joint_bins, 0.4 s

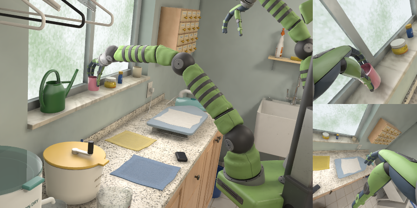R joints -50 30 2 39 -42 97 35, 522 23 675, 0 0 -100, 100 0 0, 118, tips 15 -28 141, 23 110 144, 6 110 144. L joints 8 38 -38 54 43 33 -44, 796 656 344, 32 8 -94, -91 -26 -33, 64, tips 15 -1 146, 24 -81 144, 6 -80 144. Torso joints 510. Camera -1034 1167 792, 86 -42 -28, -41 -91 11

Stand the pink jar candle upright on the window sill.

128 128 128 128 128 128 128 255 128 128 128 128 128 128 128 128 128 132 129 135 133 132 121 120 106 128 128 128 128 128 128 128 128 128 128
